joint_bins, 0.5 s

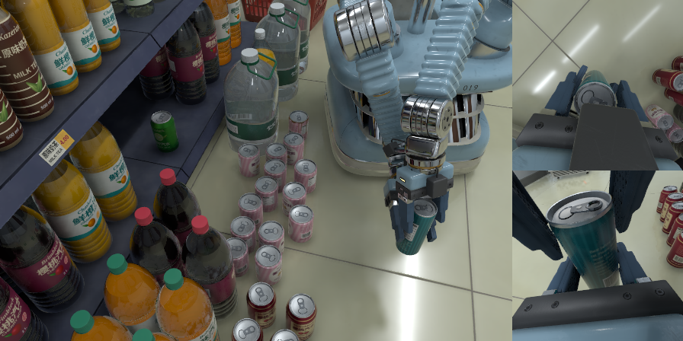R joints 5 72 4 116 3 -81 -24, 606 -126 214, 95 0 -31, 0 -100 0, 55. L joints -51 78 -32 67 -1 40 60, 605 -123 265, 32 12 -94, 34 -94 0, 64. Torso joints 78. Camera 1128 -431 950, -70 -3 -71, -2 100 -3

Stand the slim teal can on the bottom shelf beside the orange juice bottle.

128 128 128 128 128 128 128 135 123 110 126 129 126 145 124 175 128
